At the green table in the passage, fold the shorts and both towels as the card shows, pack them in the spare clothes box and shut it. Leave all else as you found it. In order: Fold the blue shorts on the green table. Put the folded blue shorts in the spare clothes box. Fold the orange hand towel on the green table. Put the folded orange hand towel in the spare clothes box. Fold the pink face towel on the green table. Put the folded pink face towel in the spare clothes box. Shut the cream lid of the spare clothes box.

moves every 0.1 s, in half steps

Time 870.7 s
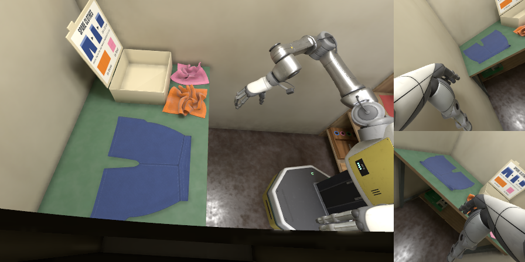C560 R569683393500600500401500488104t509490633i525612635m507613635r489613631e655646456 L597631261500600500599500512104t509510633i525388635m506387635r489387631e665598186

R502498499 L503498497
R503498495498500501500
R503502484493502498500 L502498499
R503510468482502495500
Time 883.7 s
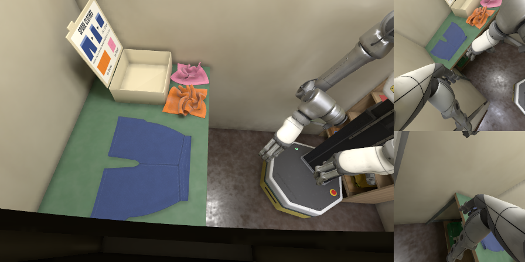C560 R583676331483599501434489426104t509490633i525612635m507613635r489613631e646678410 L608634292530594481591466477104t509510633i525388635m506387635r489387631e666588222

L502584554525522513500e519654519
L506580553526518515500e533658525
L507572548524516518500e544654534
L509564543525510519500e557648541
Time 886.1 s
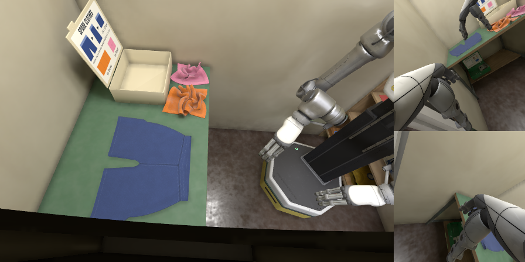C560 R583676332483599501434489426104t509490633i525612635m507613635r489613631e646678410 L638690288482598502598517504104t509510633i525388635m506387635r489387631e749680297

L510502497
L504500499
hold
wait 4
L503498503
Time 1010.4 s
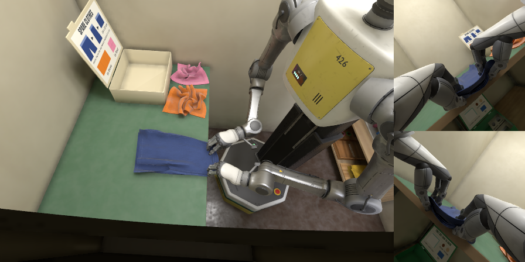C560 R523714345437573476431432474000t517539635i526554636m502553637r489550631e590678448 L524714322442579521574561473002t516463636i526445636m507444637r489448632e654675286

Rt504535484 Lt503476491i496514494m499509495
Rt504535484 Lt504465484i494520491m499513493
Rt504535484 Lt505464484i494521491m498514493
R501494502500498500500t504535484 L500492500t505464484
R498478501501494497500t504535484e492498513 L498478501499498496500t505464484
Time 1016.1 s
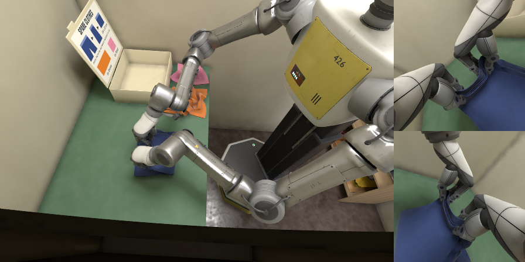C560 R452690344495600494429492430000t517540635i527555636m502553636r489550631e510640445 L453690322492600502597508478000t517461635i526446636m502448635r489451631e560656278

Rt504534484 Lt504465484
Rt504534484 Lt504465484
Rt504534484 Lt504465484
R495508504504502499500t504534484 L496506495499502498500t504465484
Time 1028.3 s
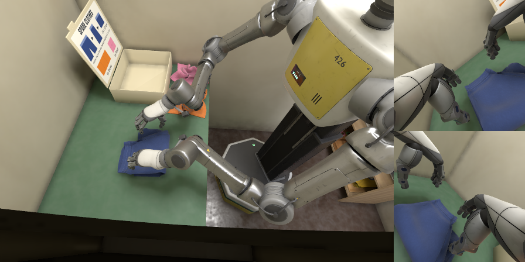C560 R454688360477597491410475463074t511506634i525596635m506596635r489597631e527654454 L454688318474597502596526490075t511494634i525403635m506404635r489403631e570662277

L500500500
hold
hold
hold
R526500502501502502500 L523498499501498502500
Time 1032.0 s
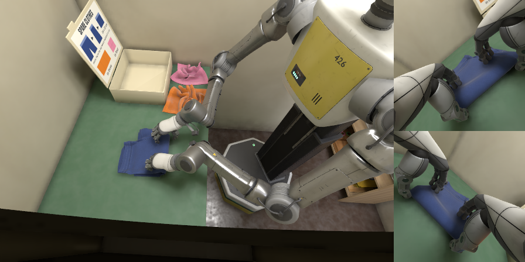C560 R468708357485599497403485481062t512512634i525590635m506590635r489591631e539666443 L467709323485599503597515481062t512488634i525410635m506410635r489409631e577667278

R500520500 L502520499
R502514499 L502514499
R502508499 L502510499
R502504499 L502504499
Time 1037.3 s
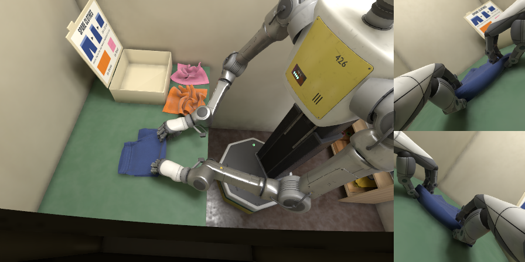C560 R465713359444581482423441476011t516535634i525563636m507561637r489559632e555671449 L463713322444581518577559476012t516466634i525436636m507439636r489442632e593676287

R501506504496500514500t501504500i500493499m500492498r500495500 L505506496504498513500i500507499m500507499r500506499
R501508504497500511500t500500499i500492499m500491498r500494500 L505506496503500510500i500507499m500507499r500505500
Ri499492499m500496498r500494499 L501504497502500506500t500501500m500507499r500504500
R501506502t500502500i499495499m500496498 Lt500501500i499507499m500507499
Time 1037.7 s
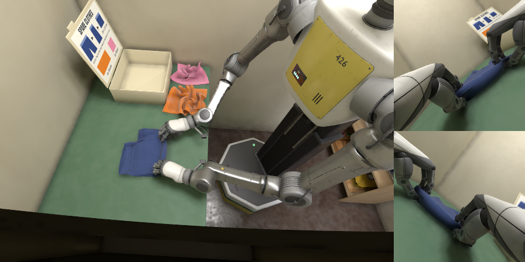C560 R465713359439577481427436477007t516536634i526559637m507559637r489554632e556672449 L464713322438576519573564478007t516464634i526440636m507443637r489447632e596677292

Rt501514497i497491496m499493496r500497499 Li499508499m500503498
Rt503525492i496485493m499489495
Rt504534486i496480490m499486493 L501506496t500497500i499504499m499505498
Rt504534485 Lt501485496i497510496m499509497
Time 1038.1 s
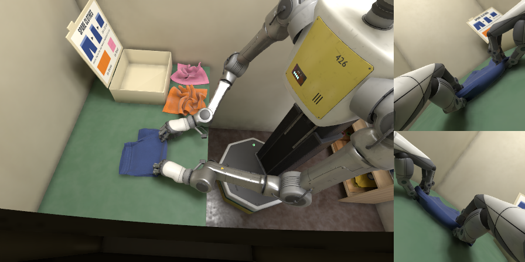C560 R466713359439577481427436477004t517538634i522558637m508559637r489554632e556672449 L464713322438576519573565478006t516465634i526443637m507443637r489448632e596677292

Rt504534485i497480490m498485493 Lt503473490i495516492m498513494
Rt504532486 Lt504466485i495520490m498515492
Rt504532486 Lt504466485
Rt504532486 Lt504468486i497520491
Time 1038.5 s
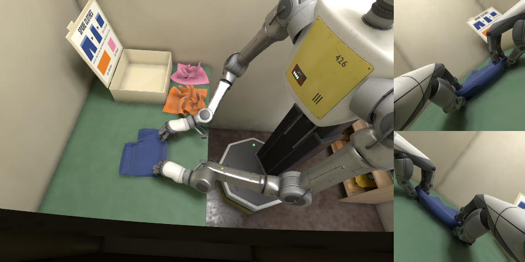C560 R465713359439577481427436477003t517539634i528557636m505559638r489554632e556672449 L464713322438576519573564478002t516462634i524444636m502445637r489449631e596677292

Rt504532486 Lt504468486
Rt504532486i493481491 Lt504468486m504514493
Rt504532486 Lt504468486
Rt504532486i494480491 Lt504468486
Rt504532486i498477490 Lt504468486
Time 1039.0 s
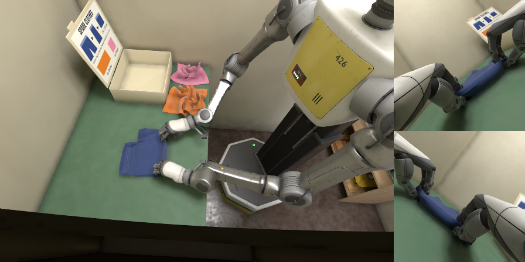C560 R465713359439577481427436477003t517540634i522560637m505559638r489553632e556672449 L464713322438576519573564478002t516462634i525444636m507444637r489448632e596677292

R497500505t504532486 L501500497t504468486
R497490503501502497500t504532486 L499490498499498496500t504468486
R496480501502502493500t504532486 L497478499498498492500t504468486
R498472501504500492500t504532486e490494507 L497470499498498492500t504468486
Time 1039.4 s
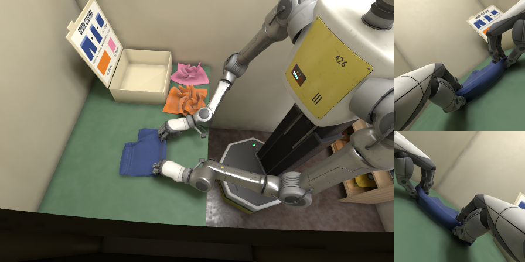C560 R465711359441578482425438477003t517540634i524559637m505559638r489553632e556672449 L463711322440578518575562478002t516462634i525444636m507444637r489448632e596677291

R498468501504500492500t504532485e484492509 L497468499498498492500t504468486
R498466501503500491500t504532485 L496464499497498490500t504468486
R496464499503500491500t504532485 L496464501497498490500t504468486e477484465
R494464500503500491500t504532485 L494464500497498490500t504468486e473484467
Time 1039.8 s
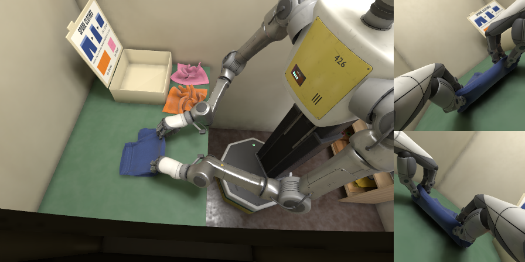C560 R464705359446583483421444476003t517540634i524559637m505559638r489553632e553670451 L462705322445582516579557479002t516462634i525444636m507444637r489448632e593675285

R494464500503500491500t504532485 L492464500497498490500t504468486
R494464500504500492500t504532485 L492462500497498490500t504468486
R492464500502498493500t504532485 L492462500497498490500t504467486
R490464501502496493500t504532485m500484492 L488462502498498492500t504467486
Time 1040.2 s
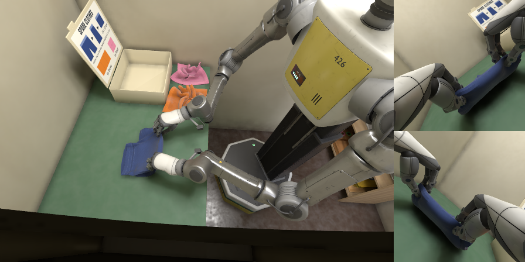C560 R462698359451586485418449474003t517540634i524559637m505559638r489553632e548668452 L460699322450586513583551479002t516462634i525444636m507444637r489448632e587672280

R485462500504496492500t504533485 L485462500498498492500t504467486
R482462502503498491500t504533485e456474505 L482462502497498490500t504467486i495520491
R480464502503498491500t504533485e456472505 L480464502497496490500t504467485
R478462503504498492500t504533485e457470503 L477462501498496492500t504467485
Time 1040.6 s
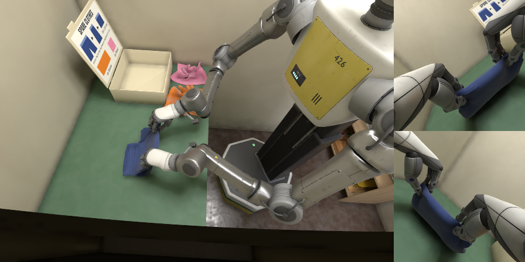C560 R458690360458590486415456471003t517539634i524559637m502557637r489552632e539663454 L456690323457590510587545480002t516462634i527445636m507444637r489448632e579668278

R478462503504496492500t504533485e457470503 L477462501500498492500t504467485
R477462501503496491500t504533485e456470501 L477462501497498490500t504466485
R478464503503498491500t504533485e458472500 L480464502497498490500t504466485
R486476502t504533485e473480500 L488476502498498494500t504466485i493519491
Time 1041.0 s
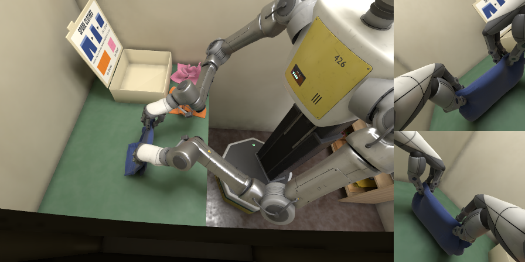C560 R453683360464593487413462468003t517539634i524559637m502557637r489552632e531657454 L451683323463592508590538481002t516463634i527446636m507444637r489448632e570663277

Rt504533485 L497490499t504466485
Rt504533485 Lt504466485
Rt504533485 Lt504466485i495521490
Rt504533485 Lt504466485
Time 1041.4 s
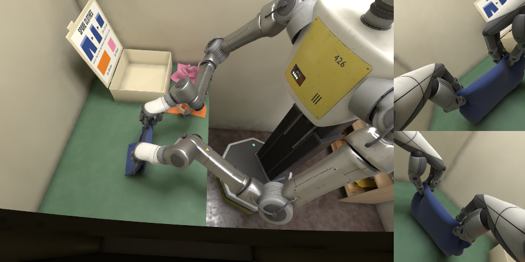C560 R452682360465593487413462468003t517539634i524559637m502557637r489552632e530656455 L450682323464593508591537482002t516463634i524445636m507444637r489448632e569662277

Rt504533485 Lt504466485
Rt504533485 Lt504466485
Rt504533485 Lt504466485
Rt504533485 Lt504466485
R496488501502498499500t504533485 L493488498t504466485
R486478502501498497500t504533485 L481474500499498498500t504466485
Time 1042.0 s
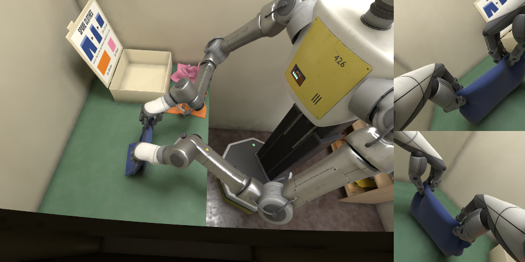C560 R452681360465593487413463467003t517539634i524559637m502557637r489552632e529655455 L449681323463593508591537481002t516463634i524445636m507444637r489448632e568661277

R480470502501498496500t504533485 L475464500498498494500t504466485
R480470504503498495500t504533485 L473460500498500494500t504466485
R480466504503498495500t504533485 L475458501498500494500t504466485
R480464504503498495500t504533485 L479456500498498494500t504466485
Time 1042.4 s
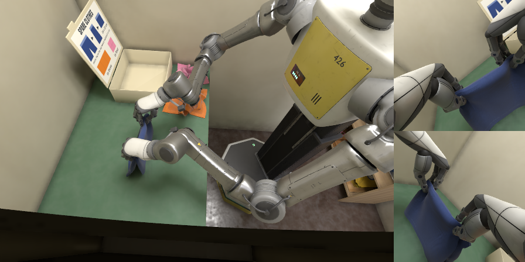C560 R447675361469594488412466466003t517539634i524559637m502557637r489552632e523650455 L443673324468594507593533482002t516463634i525445636m507444637r489448632e560655278

R482464503503496495500t504533485 L483456499498498494500t504466485
R484466503503496495500t504533485 L487458500498498492500t504466485
R486466502503496495500t504533485 L492462500500496492500t504466485
R490466501503496495500t504533485 L496464499500496494500t504466485
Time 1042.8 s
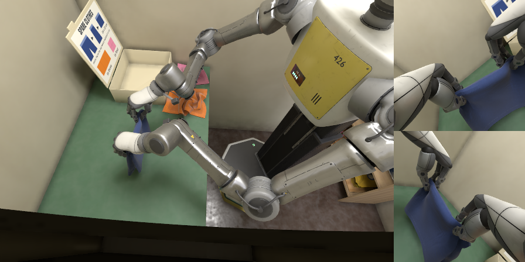C560 R443668361473596488412470463003t517539634i524559637m502557637r489552632e518644455 L440665324473596505595528484002t516463634i525445636m507444637r489448632e553649279

R494466502503496495500t504533485 L502468499499494496500t504466485e480476496
R498466501503494495500t504533485 L509470501499488498500t504466485e484480495
R502470499503490497500t504533485 L517470501500486500500t504466485e489486491
R504470499502486499500t504533485 L524470503500486500500t504466485e494492494
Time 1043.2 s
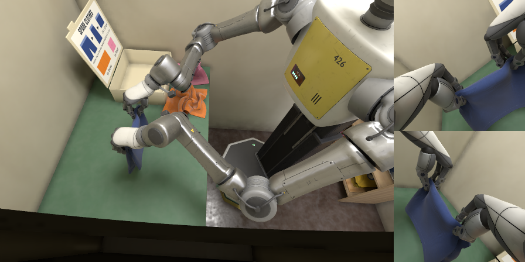C560 R442662361477597489413474458003t517539634i524559637m502557637r489552632e514638456 L441659325474597503596526491002t516463634i524445636m507444637r489448632e550646278

R504470499500486500500t504533485 L531474505500486500500t504466485
R506474498500484500500t504533485 L537476505500486500500t504466485
R510476497500484500500t504533485 L544478507500486500500t504466485
R511476495500484500500t504533485e489472512 L549478508500486500500t504466485
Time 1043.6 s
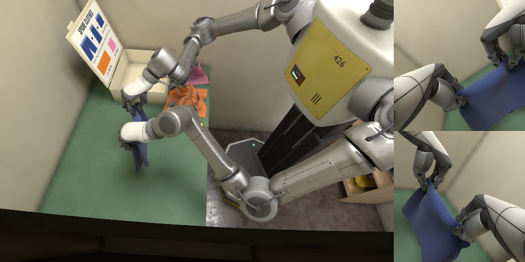C560 R443656361478597486419474448003t517539634i524559637m502557637r489552631e512633460 L449654326474596500596526501002t516463634i524445636m507444637r489448632e552648278

R513478494500486500500t504533485e489472512 L550482507499486498500t504466485
R515480495500486500500t504533485 L554486506499488498500t504466485e506506498
R515480495500486500500t504533485 L557488507499488498500t504466485e505498484
R517482493500488500500t504533485 L558490505499488498500t504466485e506500486
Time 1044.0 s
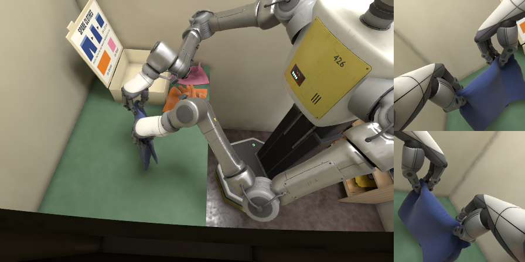C560 R445652360480597484425474439002t517539634i524559637m502557637r489552631e510628463 L460651328474597498596526511002t516463634i524445636m507444637r489448632e554650278

R517486493500488500500t504533485 L559492507500490500500t504466485e510510499
R517488495500488500500t504533485 L556496506500490500500t504466485e514516506
R514490498t504533485 L539496505499494498500t504466485
Rt504533485 Lt504466485
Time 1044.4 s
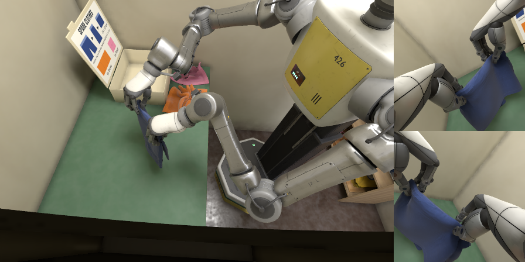C560 R449650359481596482430474434002t517539634i524559637m502557637r489552631e510625465 L470650329474596496595526517002t516463634i524445636m507444637r489448632e557653278

Rt504533485 L506500498t504466485
R500498500502500499500t504533485 Lt504466485
Rt504533485 L503498497t504466485
Rt504533485 Lt504466485
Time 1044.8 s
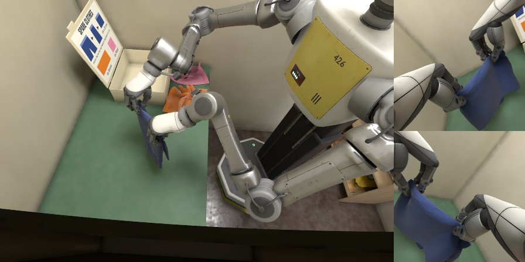C560 R449650359481597482430474434002t517539634i524559637m502557637r489552631e510625465 L470650329475597496595526517002t516462634i524445636m507444637r489448632e557653278

Rt504533485 Lt504466485
R500498500t504533485e508530485 Lt504466485
Rt504533485e521566466 Lt504466485
Rt504533485e529584453 Lt504466485
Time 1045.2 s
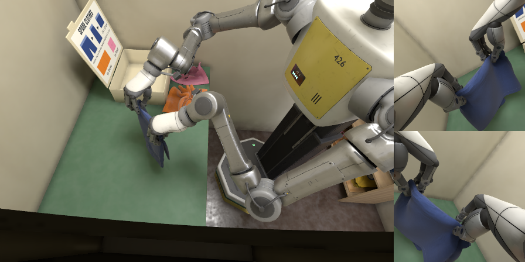C560 R449650359481597482430474434002t517539634i524559637m502557637r489552631e512632462 L471650329475597496595526517002t516463634i524445636m507444637r489448632e557653278

Rt504533485e530586442 Lt504466485
Rt504533485e532582434 Lt504466485
Rt504533485e534576427 L503498497500500500500t504466485
Rt504533485e533570418 Lt504466485
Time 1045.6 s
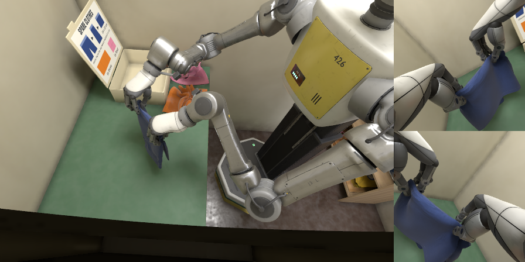C560 R449650359482597482430474434002t517539634i524559637m502557637r489552631e520650448 L471650329475597496595526518002t516462634i525445636m507444637r489448632e557653278

Rt504533485e533562412 Lt504466485
Rt504533485e533554406 Lt504466485
Rt504533485e530540413 Lt504466485
Rt504533485 Lt504466485
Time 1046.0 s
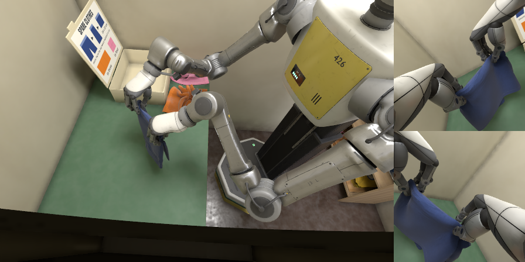C560 R449650359482597482430474434002t517539634i524559637m502557637r489552631e527662430 L471650329475597496595526518002t516462634i525445636m507444637r489448632e557653278

Rt504533485 Lt504466485
Rt504533485 Lt504466485
R501496502t504533485 Lt504466485
Rt504533485 Lt504466485
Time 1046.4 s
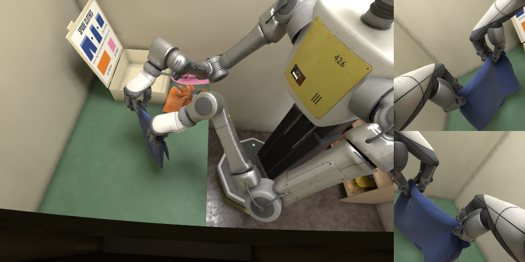C560 R449650359482597482429475434002t517539634i524559637m502557637r489552631e528662428 L471650329475597496595526518002t516462634i525445636m507444637r489448632e557653278

Rt504533485 Lt504466485
R500488500t504533485e498492494 L504490499t504466485e497492499
R500474500t504533485e498478494 L504476499t504466485e497476499
R500458500t504533485e495462497 L504460499t504466485e497462499
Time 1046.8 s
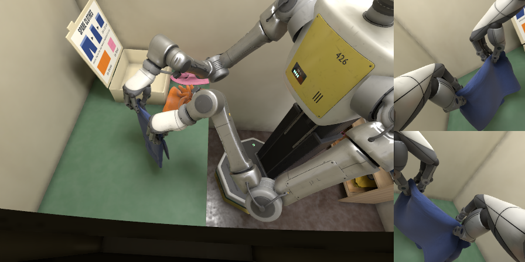C560 R449647359482597482429475434002t517539634i524559637m502557637r489552631e528660427 L471647329475597496595526518002t516462634i525445636m507444637r489448632e557651278

R502446499t504533485e492452500 L503450497t504466485e496456499
R503444501t504533485e492452500 L503448497t504466485e496454499
R501450502t504533485e494454500 L503452497t504466485e496456499
R500456500t504533485e496458499 L504460499t504466485e499458498
